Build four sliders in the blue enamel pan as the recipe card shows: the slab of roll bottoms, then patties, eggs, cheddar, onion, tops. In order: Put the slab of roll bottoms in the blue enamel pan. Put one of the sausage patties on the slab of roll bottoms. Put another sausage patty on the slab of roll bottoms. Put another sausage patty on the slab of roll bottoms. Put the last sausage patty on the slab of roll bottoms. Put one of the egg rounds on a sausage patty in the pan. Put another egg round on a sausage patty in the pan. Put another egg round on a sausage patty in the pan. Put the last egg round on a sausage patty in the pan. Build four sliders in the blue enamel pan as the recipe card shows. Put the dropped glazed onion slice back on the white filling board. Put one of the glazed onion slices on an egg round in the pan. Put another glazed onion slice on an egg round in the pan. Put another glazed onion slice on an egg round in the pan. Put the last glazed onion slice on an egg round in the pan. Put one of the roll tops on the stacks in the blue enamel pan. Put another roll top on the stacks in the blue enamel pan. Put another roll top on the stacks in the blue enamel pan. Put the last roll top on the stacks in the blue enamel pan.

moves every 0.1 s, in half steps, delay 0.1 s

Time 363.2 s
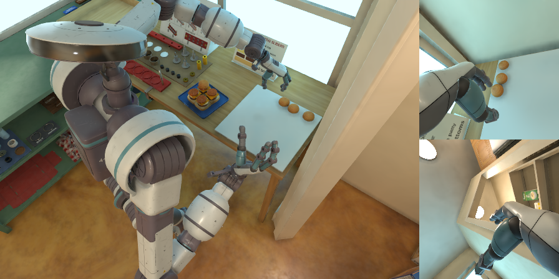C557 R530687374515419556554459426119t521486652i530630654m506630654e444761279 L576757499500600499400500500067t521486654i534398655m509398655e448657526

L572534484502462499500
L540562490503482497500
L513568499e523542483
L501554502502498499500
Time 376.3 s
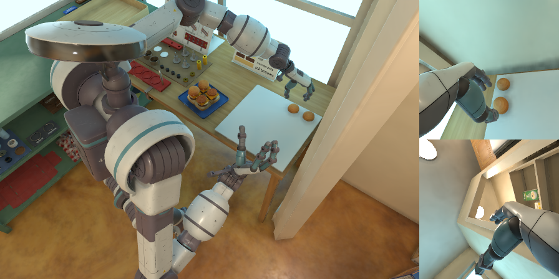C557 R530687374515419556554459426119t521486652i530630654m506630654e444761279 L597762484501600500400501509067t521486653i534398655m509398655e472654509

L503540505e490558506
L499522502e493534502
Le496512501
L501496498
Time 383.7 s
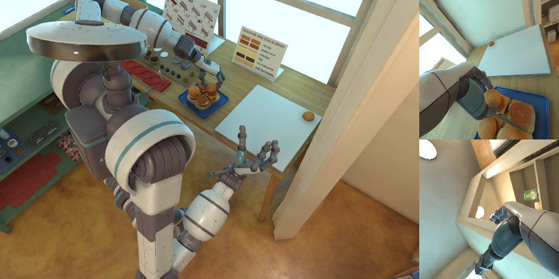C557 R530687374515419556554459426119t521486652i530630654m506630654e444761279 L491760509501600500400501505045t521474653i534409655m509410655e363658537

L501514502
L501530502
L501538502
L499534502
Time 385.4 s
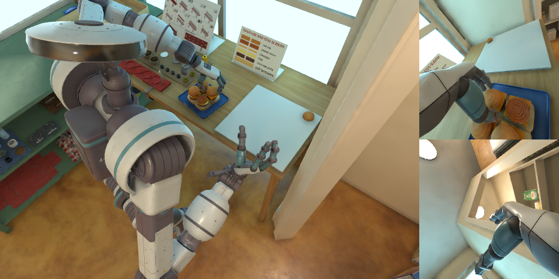C557 R530687374515419556554459426119t521486652i530630654m506630654e444761279 L490768509501600500400501505066t521485653i534399655m509399655e365662538

hold
L502482499
L509464496
L532450490500502500500e526472505
L557452482499504502500
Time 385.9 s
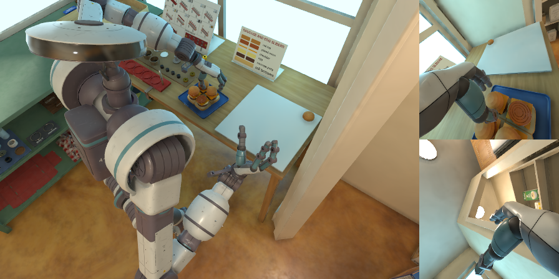C557 R529687374515419556554459426119t521486652i530630654m506630654e444761279 L493762508501600500400501506066t521485653i534399655m509399655e367659538

L583468474499508502500
L599490468500510500500m500499500
L608500468500510500500e620492507
L608500468500510500500e622490501
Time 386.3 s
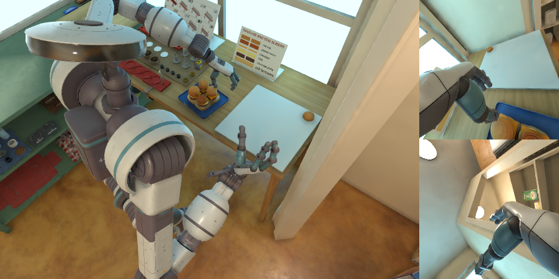C557 R530687374515419556554459426119t521486652i530630654m506630654e444761279 L510758503500600500401500511066t521485653i534399655m509399655e382656540

L606498466501512498500e617492496
L604502465501512498500e612498490
L606498468501510498500e610498483
L606496468501510498500e608498477
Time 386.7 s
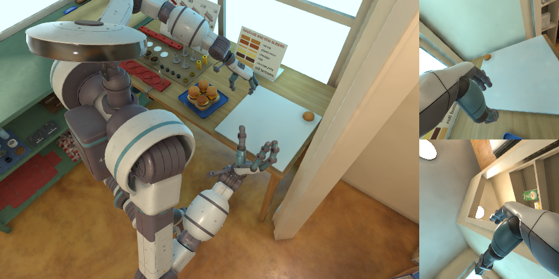C557 R530687374515419556554459426119t521486652i530630654m506630654e444761279 L533758496500600500402500520066t521485653i534399655m509398655e408654539

L606500468500510500500e607502472
L604502467500510500500e601508469
L604504467501510498500e598514466
L606500468501510498500e593520462
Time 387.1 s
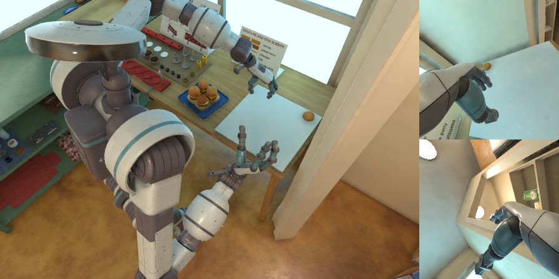C557 R530687374515419556554459426119t521486652i530630654m506630654e444761279 L555758489499600500404499527066t521485653i534399655m509398655e431654533

L606500468501510498500e590528458
L606500468501510498500e586534455
L606500468501510498500e584538450
L604502467501510498500t500501501i499499500e583542443
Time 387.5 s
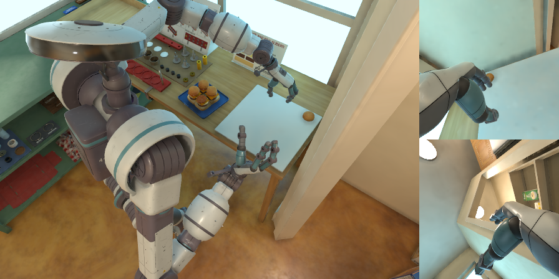C557 R530687374515419556554459426119t521486652i530630654m506630654e444761279 L581758481499600499407500536066t521485653i534399655m509398655e456663522

L605500470501510496500e583542437
L605502470501510498500t500501500i500499500e583546427
L603508469501510498500e586550417
L598514472502510499500e581548412
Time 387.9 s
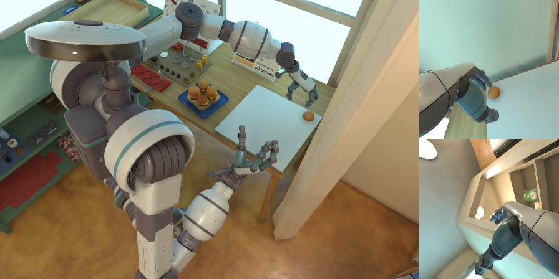C557 R530687374515419556554459426119t521486652i530630654m506630654e444761279 L601758475499600499409500542068t521486654i534398655m509398655e469670511

L567542481502506499500e559552427
L531568492e532554450
L510564503503500497500e509542473
L501546504e502528486
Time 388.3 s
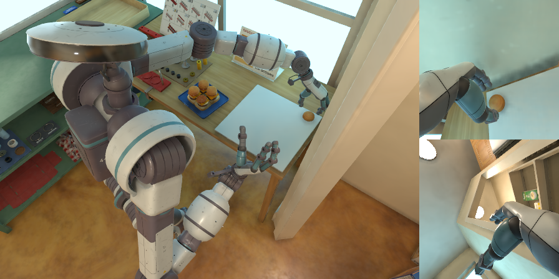C557 R530687373515419556554459426119t521486652i530630654m506630654e444761279 L613767471499600499411500546068t521487653i534398655m509398655e483681495

L497526503e499514496
hold
hold
hold
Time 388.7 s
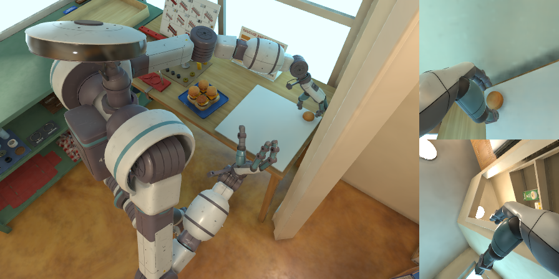C557 R530687374515419556554459426119t521486652i530630654m506630654e444761279 L613772471500600500411500546068t521487653i534398655m509398655e483685493

L500502500
hold
L502504499
L505514497
L507524496
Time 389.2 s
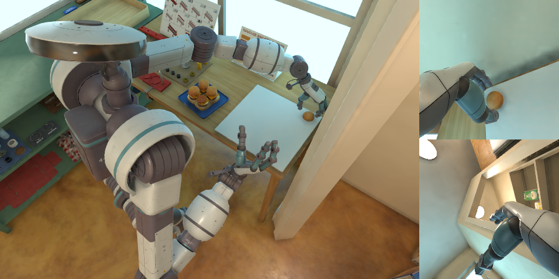C557 R530687374515419556554459426119t521486652i530630654m506630654e444761279 L613772471500600500411500546068t521487653i534398655m509398655e483685492

L507532498
L504532499
L502526501501500502500
L500516500
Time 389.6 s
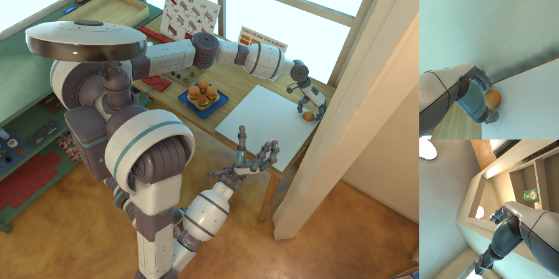C557 R530687374515419556554459426119t521486652i530630654m506630654e444761279 L615778471500600500411500546068t521487653i534398655m509398655e485690488

hold
hold
hold
hold
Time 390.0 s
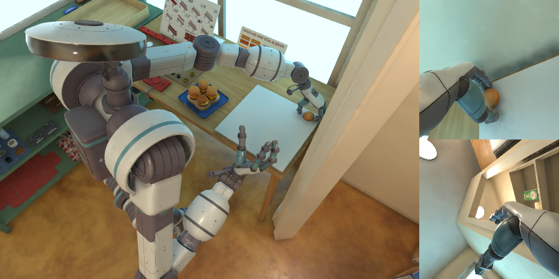C557 R530687374515419556554459426119t521486652i530630654m506630654e444761279 L615780471499600501411499546068t521487653i534398655m509398655e486691486

Lt500496500i500503500m500504500
Lt500493500i500507500m500508500
Lt500490500i500510500m500510500
Lt500489500i500510500m500506500
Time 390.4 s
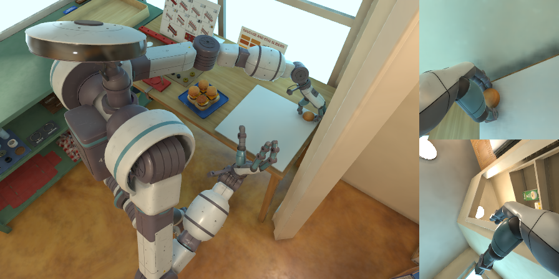C557 R530687374515419556554459426119t521486652i530630654m506630654e444761279 L614780471499600501411499546059t521482653i534403655m509404655e486691486

Lt500497500i500505500m500506500
Lt500497500i500504500
Lt500497500
Lt500498499i500503499m500501499
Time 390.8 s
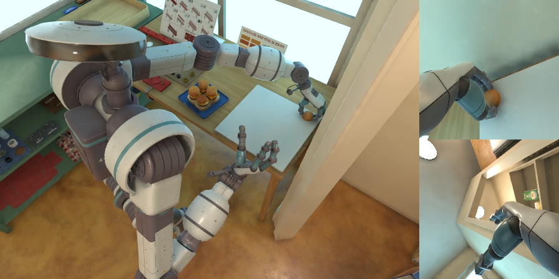C557 R530687374515419556554459426119t521486652i530630654m506630654e444761279 L614780471499600501411499546045t521476653i534411655m509411655e486691486

Lt500497499i500503499m500502499
Lt500498500
hold
hold
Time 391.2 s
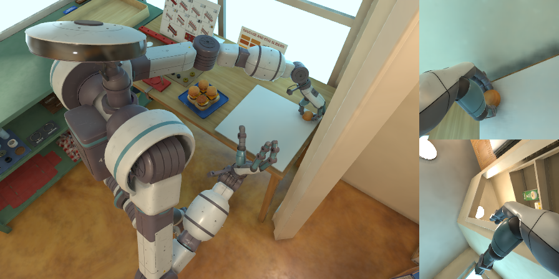C557 R530687374515419556554459426119t521486652i530630654m506630654e444761279 L614780471499600501411499546042t521475653i534413654m509412654e486691486

hold
L500490500
L500476500t500499500i500499500m500499500
L498454501i500498500m500498500e494466523
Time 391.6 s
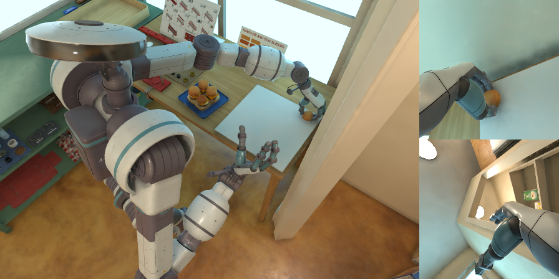C557 R530687374515419556554459426119t521486652i530630654m506630654e444761279 L615779471499600501411499546042t521474653i534413654m509412654e486691487

L494438500t500500499i500497500e489454532
L491416502t500500499e485440542
L481410503498502499500t500499500e477438548
L450428510498510499500t500500501
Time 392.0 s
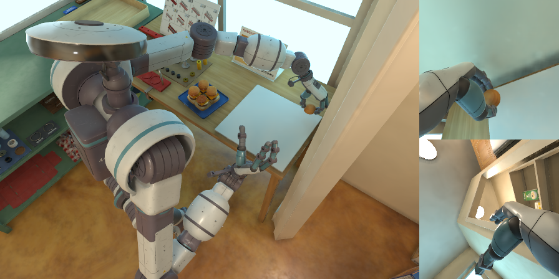C557 R530687374515419556554459426119t521486652i530630654m506630654e444761279 L613764471500600501411499546045t521475653i534410654m509410654e483681494

L417458515499520502500i500499500
L397488520498526501500t500498500i499501500m500502500
L397494522498526499500e419500574
L394500524498526501500e419500565
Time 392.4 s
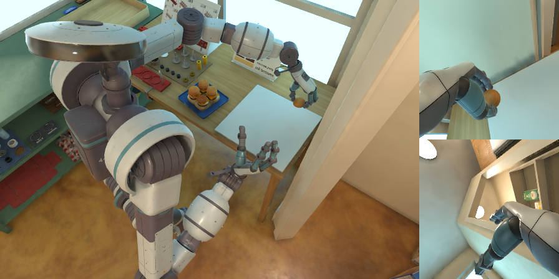C557 R530687374515419556554459426119t521486652i530630654m506630654e444761278 L596757474500600501419500558044t521475654i534409654m509410654e471674509

L394500519498526501500e421504558
L394502519498526501500e420508553
L395500522499526502500e421508547
L395500522499528504500e423508542
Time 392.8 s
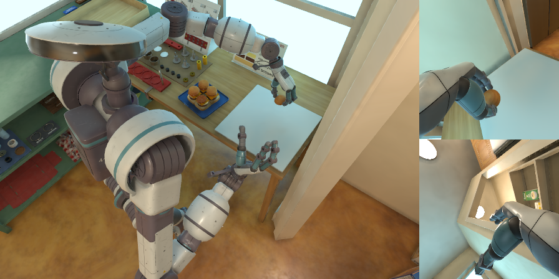C557 R530687374515419556554459426119t521486652i530630654m506630654e444761278 L573756479501600501431500572043t521474653i533410654m509411654e453674522

L393502521497528503500e422508537
L393502521498526501500e420506535
L393502521498526501500e420506530
L394502519499526502500e423504527
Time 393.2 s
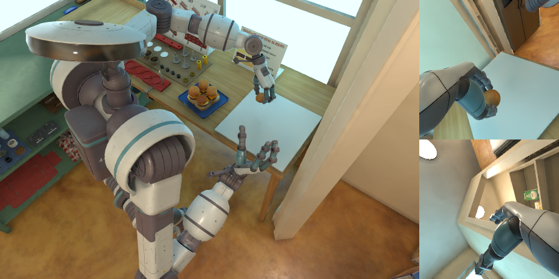C557 R530687374515419556554459426119t521486652i530630654m506630654e444761278 L550757483501600501446500584043t521474653i533410654m509411654e435675531

L395500520499526502500e424502523
L395502522499526504500e425502519
L395502522499526504500e425500517
L395504522498526501500e424498515
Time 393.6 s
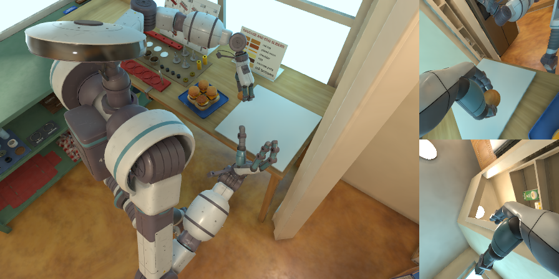C557 R530687374515419556554459426119t521486652i530630654m506630654e444761278 L528756487501600501463500593043t521474653i533410654m509411654e417675536

L393504521498526501500
L393500521499528502500t500499500
L394502519499528504500
L395502520499526504500e429490504
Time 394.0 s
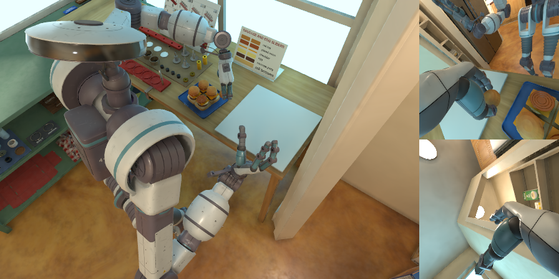C557 R530687374515419556554459426119t521486652i530630654m506630654e444761278 L505757491501600500482500598043t521474653i533410654m509411654e400675539

L397502520499526502500e429486502
L401502522499526502500e432490501
L411508518499524502500e441496497
L439516513499516502500
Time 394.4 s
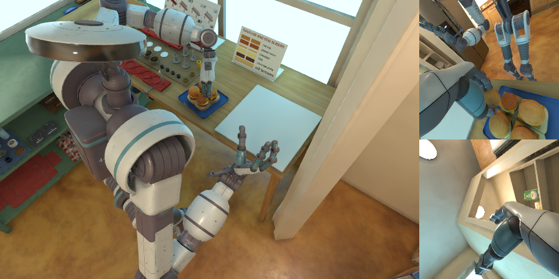C557 R530687374515419556554459426119t521486652i530630654m506630654e444761278 L484757496501600500500500600043t521474653i533410654m509411654e384673539

L469522508
L489520503499502504500
hold
hold
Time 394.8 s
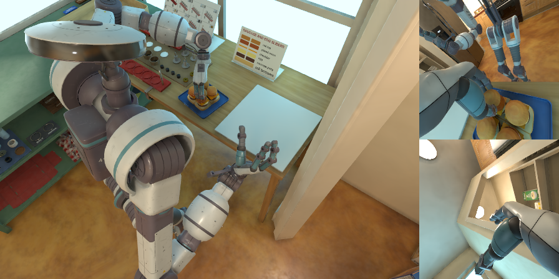C557 R530687374515419556554459426119t521486652i530630654m506630654e444761278 L477760497500600499505501600043t521474653i533410654m509411654e378674539

hold
L500516500
L500532500
L501540498
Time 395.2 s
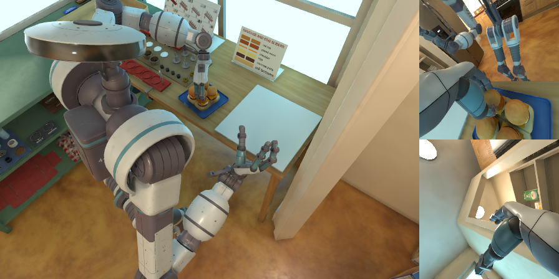C557 R530687374515419556554459426119t521486652i530630654m506630654e444761279 L477762497500600499505501600043t521474653i533410654m509411654e378674539

L501534498
L500520500
hold
hold
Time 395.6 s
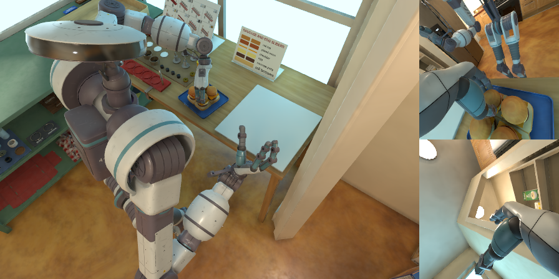C557 R530687374515419556554459426119t521486652i530630654m506630654e444761279 L477768497500600499505501600043t521474653i533410654m509411654e380677538

hold
L500502500
Lt500503500i501497500m500497500
Lt500508500i501493500m500492500
Lt500511500i500490500m500489500
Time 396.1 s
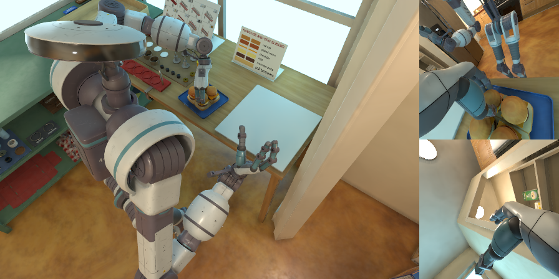C557 R530687374515419556554459426119t521486652i530630654m506630654e444761279 L477768497500600499505501600046t521475653i534408654m509409654e380677538

Li500492500m500491500
hold
hold
hold
